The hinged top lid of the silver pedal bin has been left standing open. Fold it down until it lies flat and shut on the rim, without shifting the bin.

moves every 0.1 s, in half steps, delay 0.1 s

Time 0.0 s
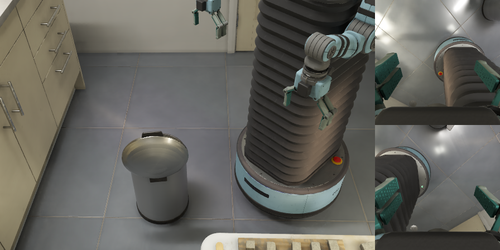C544 R513700587500600500432500573120e543645639 L579700465500600500432500573120e621659504

hold
R490494484497504501500
R474484461493508501500
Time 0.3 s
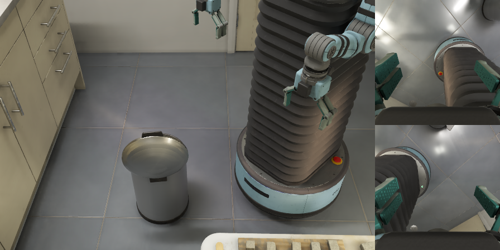C544 R512699586500600499433500574120e543646638 L579700465500600500432500573120e621659504

R460474439491514500500
R451468426489518499500
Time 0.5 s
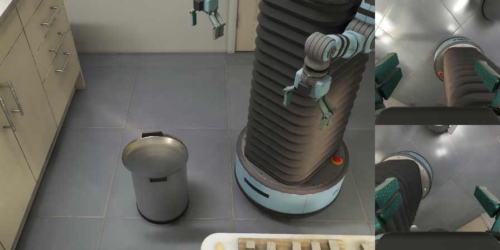C544 R508697580500600496436503577120e540648632 L579700465500600500432500573120e621659504

R446464417488518501500
R446464417488518501500
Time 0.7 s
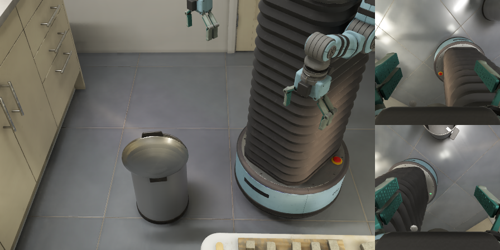C544 R502693571500600492442506581120e536651623 L578700465500600500432500573120e621659504

R446464414488520501500
R446464414486520502500
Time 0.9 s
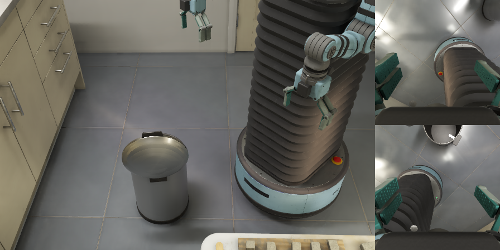C544 R496689562500599488448510585120e532653612 L579700465500600500432500573120e621659504

R446464417488518503500
R445462416488518501500
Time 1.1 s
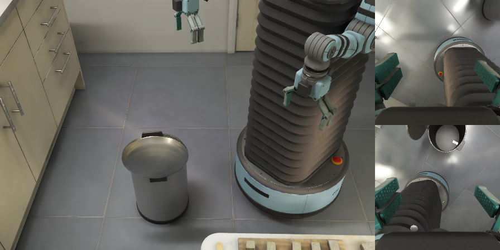C544 R491686553499599484454514588120e529653603 L579700465500600500432500573120e621659504

R445462416491520500500
R448462418491520500500
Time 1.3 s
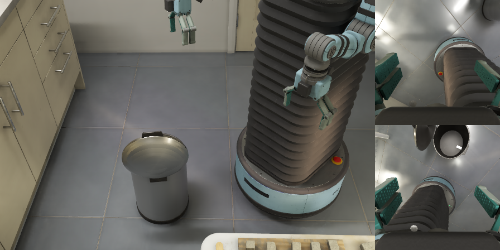C544 R485682544499598481460517590120e525650593 L578700465500600500432500573120e621659504

R447458415493520501500
R450458419496518500500
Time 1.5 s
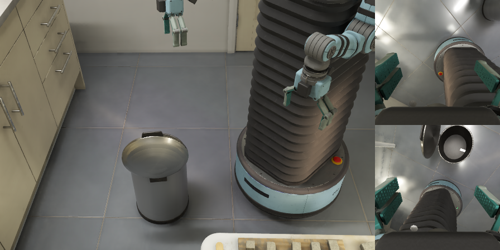C544 R479677535498598479467519593120e521646583 L578700465500600500432500573120e621659504

R450456419497518501500
R448454418498518499500
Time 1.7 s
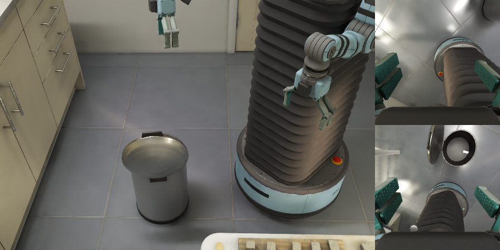C544 R474673526498598479474520594120e518640573 L579700465500600500432500573120e621659504

R450454419500518500500
R451454417500520500500
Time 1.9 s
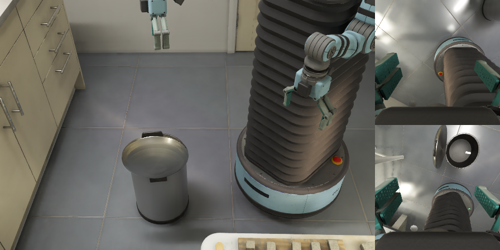C544 R468668518499598480480520596120e514631564 L578700465500600500432500573120e621659504

R454458425500518500500
R459462436501516503500
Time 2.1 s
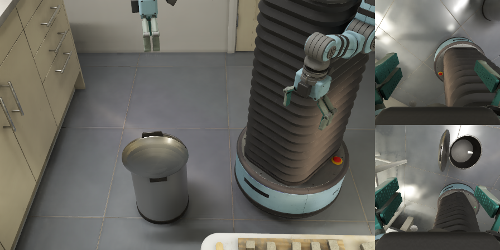C544 R464664509499598481487519597120e511619557 L578700465500600500432500573120e621659504

R472470456500512504500
R487484481
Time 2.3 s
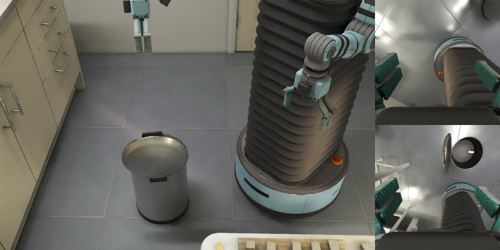C544 R461661504498598482491518598120e509607552 L578700465500600500432500573120e621659504

R494496495
hold
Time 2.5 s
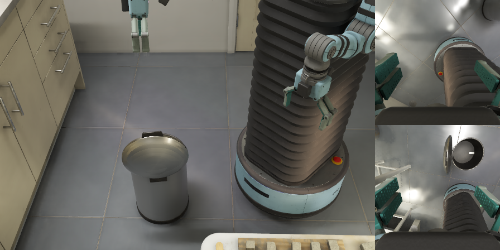C544 R460660504497598482492518598120e509607552 L579700465500600500432500573120e621659504

hold
R498502499500500500500
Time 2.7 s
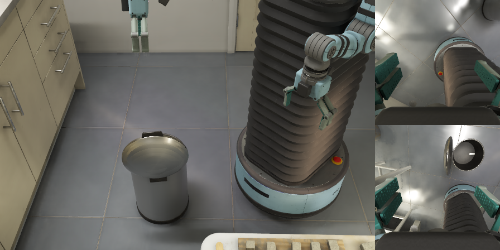C544 R460660504497598481492519598120e509607552 L578700465500600500432500573120e621659504

hold
R500502500 L500504500
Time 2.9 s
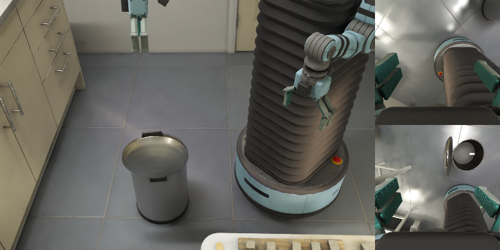C544 R460660504497598481492518598120e509606552 L578700465500600500432500573120e621659504

R500508500e500512500 L500510500e500510500
R499518502e500520500 L500516500e500520500
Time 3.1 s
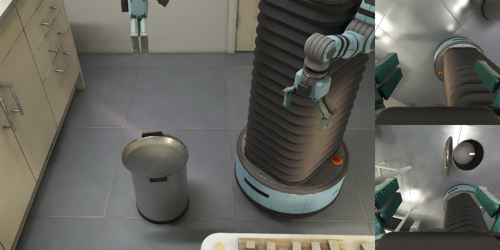C544 R460661504497598481492518598120e509607552 L578701465500600500432500573120e621660504

R500526500e500528500 L500524500e500528500
R500530500e500532500 L500530500e500532500
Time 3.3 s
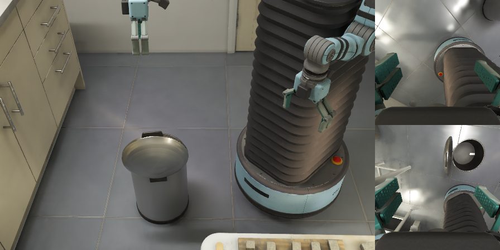C544 R460664504497598481492518598120e509610552 L578703465500600500432500573120e621663504

R500536500e500538500 L500536500e500538500
R500542500e500542500 L500542500e500542500
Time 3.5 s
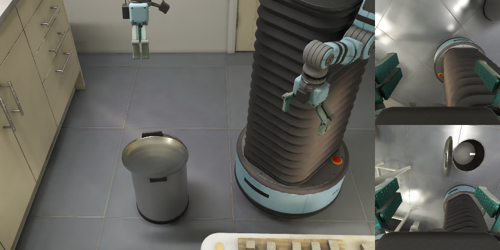C544 R460668504497598481492518598120e509614552 L578707465500600500432500573120e621666504

R500548500e500544500 L500548500e502544501
R500550500e500542500 L502550501e501544503
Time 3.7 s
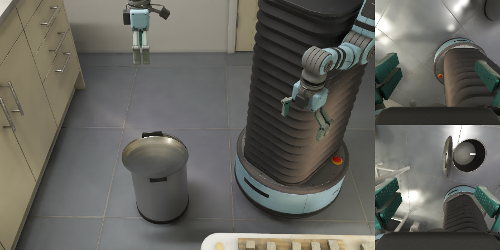C544 R460673504497598481492518598120e509619552 L578713465500600500432500573120e621671504

R500546500e500542500 L502546501e502542501
R500544500e500542500 L500544500e502542501
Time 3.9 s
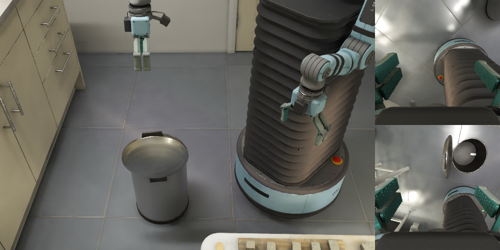C544 R460679504497598481492518598120e509623552 L579718465500600500432500573120e621676504

R500542500e500542500 L500542500e500542500
R500540500e500542500 L500540500e500542500
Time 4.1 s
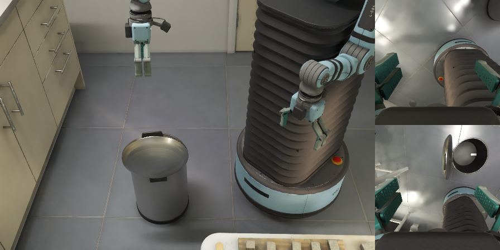C544 R460683504497598481492518598120e509627552 L579723465500600500432500573120e621680504

R500540500e500544500 L500542500e500542500
R500540500e500544500 L500540500e500542500
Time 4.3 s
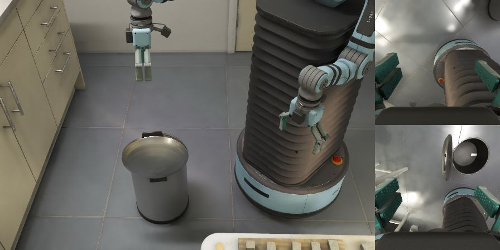C544 R460688504497598481492518598120e509632552 L579727465500600500432500573120e621685504

R500540500e500542500 L500540500e500542500
R500544500e500542500 L500542500e500542500
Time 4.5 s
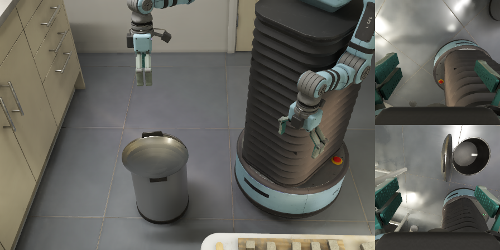C544 R460692504497598481492518598120e509637552 L579732465500600500432500573120e621689504

R500540500e500542500 L500540500e500542500
R502542501e500544500 L499544502e500544500
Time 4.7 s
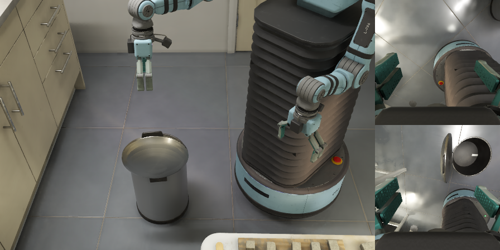C544 R460697504497598481492518598120e509641552 L579736465500600500432500573120e621694504

R500542500e500544500 L499542502e500542500
R500540500e500542500 L500540500e500542500
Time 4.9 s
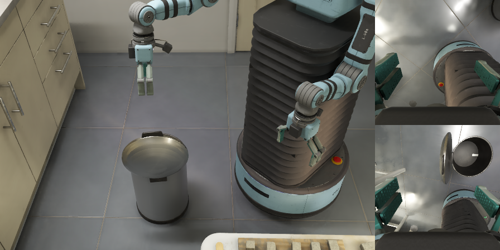C544 R460701504497598481492518598120e509646552 L578741465500600500432500573120e621698504

R500542500e500542500 L500542500e500542500
R500544500e500542500 L502544501e500542500
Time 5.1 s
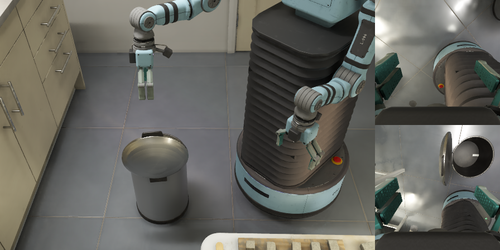C544 R460706504497598481492518598120e509650552 L578745465500600500432500573120e621703504

R500540500e500540500 L502540501e500542500
R502544501e500544500 L500544500e500544500
